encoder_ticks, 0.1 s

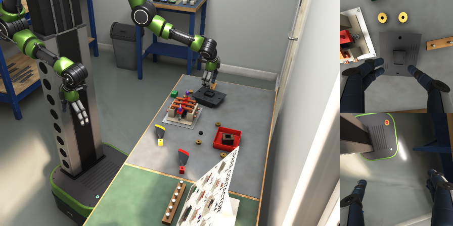R joints -7 -31 106 6 -112 11, 176 -201 888, 4 -1 -100, 100 -5 4, 126, tips 0 -75 146, 12 74 147, -12 74 147. L joints 23 13 60 -40 -63 -97, 481 458 863, 0 -3 -100, -1 100 -3, 50, tips 0 33 145, 12 -35 146, -12 -33 146. Torso joints 840. Base. Camera 1188 -874 1732, -48 66 -58, 80 60 2
1969,1691,3253,2115,779,2168,126,0,-75,146,12,74,147,-12,74,147,2313,2194,2736,1593,1332,941,50,0,33,145,12,-35,146,-12,-33,146,840,0,0,2048

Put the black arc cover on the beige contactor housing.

1969,1690,3253,2115,780,2167,126,0,-75,146,12,74,147,-12,74,147,2319,2220,2665,1577,1355,989,52,0,35,146,12,-33,146,-12,-34,147,840,0,0,2048
